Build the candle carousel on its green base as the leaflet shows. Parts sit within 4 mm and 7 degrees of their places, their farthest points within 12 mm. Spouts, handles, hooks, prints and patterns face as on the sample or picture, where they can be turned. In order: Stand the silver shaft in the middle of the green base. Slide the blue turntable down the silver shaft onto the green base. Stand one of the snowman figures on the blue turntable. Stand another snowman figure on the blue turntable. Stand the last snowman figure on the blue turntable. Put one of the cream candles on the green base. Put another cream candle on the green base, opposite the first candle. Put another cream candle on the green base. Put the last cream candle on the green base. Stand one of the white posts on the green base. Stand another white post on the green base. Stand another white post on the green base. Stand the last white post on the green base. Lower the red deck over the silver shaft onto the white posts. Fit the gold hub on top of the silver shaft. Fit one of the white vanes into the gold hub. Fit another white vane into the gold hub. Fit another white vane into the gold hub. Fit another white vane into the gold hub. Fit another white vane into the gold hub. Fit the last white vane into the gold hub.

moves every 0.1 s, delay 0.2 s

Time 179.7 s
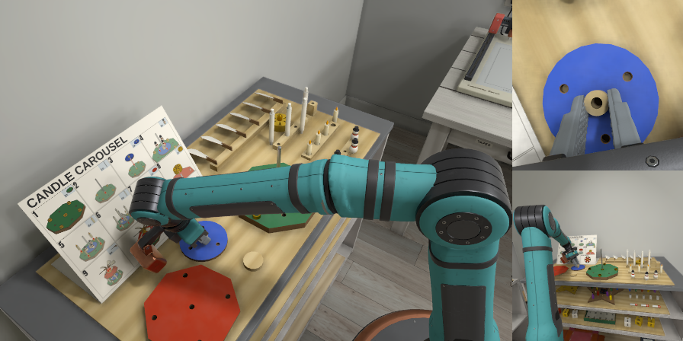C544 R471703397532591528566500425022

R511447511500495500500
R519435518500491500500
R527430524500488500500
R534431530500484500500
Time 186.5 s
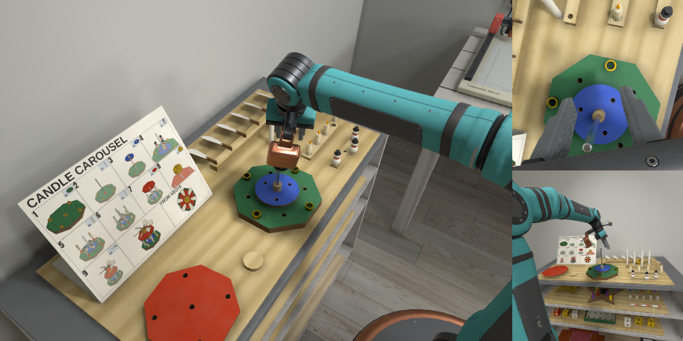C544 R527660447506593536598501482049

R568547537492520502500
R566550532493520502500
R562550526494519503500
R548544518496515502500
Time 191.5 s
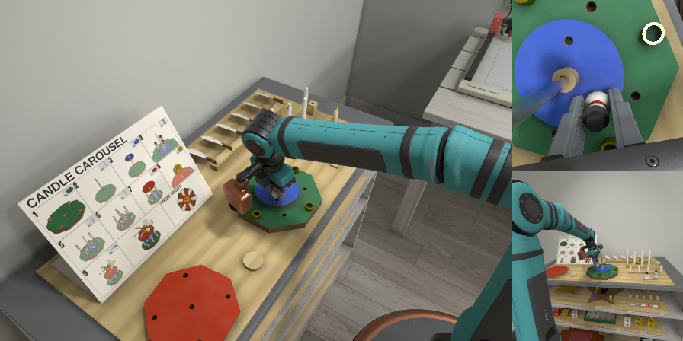C544 R518693425516598514566500425024

hold
R501501500
R501504500
R501506500
R501507499
R501506499
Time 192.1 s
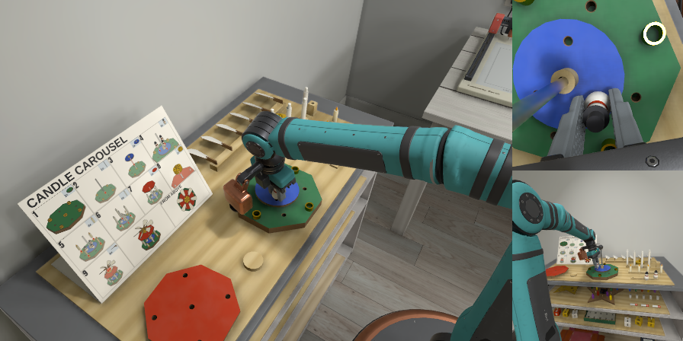C544 R518694425516598514566500425024

R501505499
hold
hold
hold
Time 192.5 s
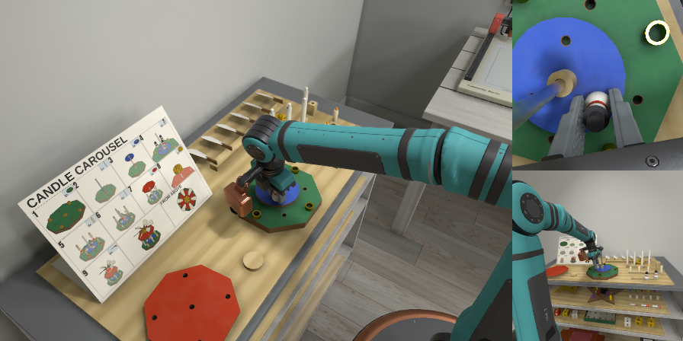C544 R518696425516598514566500425024

R500499499500500500518
hold
hold
hold
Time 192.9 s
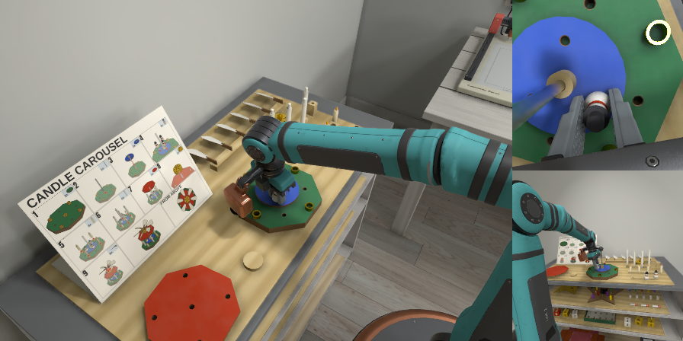C544 R518697425516598514566500425028

R501498500
R501491500
R501480500
R501462499
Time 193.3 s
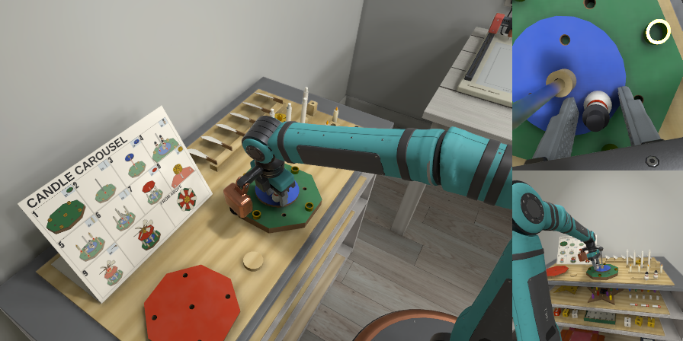C544 R518697425516598514566500425042

R503444498
R512436495
R525438492
R544455495
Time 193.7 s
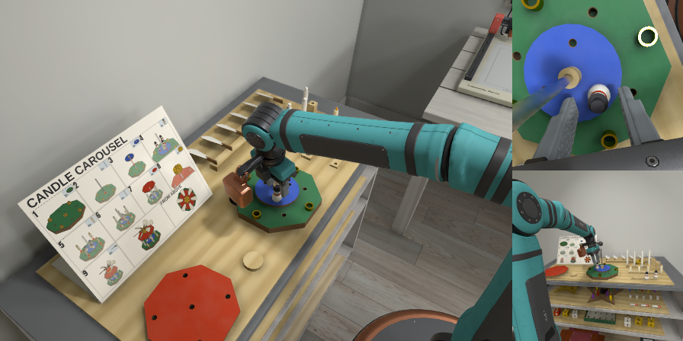C544 R518685425515598514566500425042

R560475502
R570495519
R572508536500500500506
R568514553
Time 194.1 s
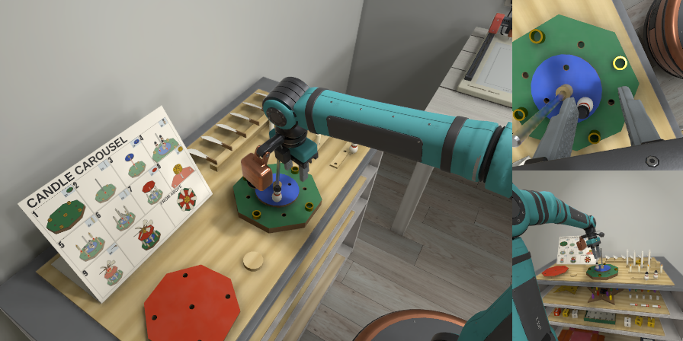C544 R532671424515598514566500425042

R562515565
R556515573
R552514578
R550514580
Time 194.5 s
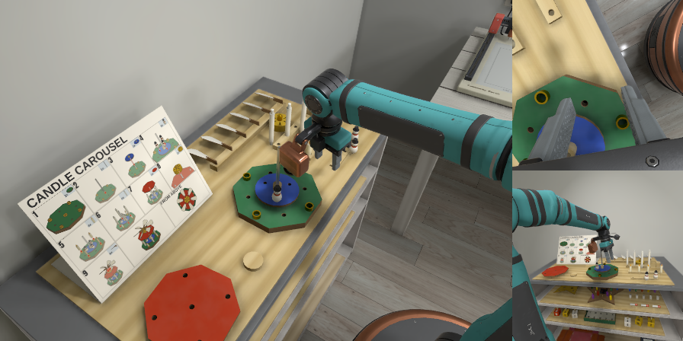C544 R552675440515598513566500425048

R548514581
R548517577
R547521571
R539523554
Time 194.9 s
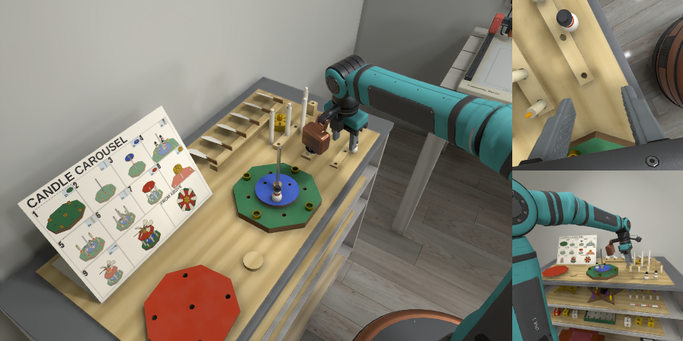C544 R568680465515598513566500425048

R528523535
R515517518
R507509507
hold
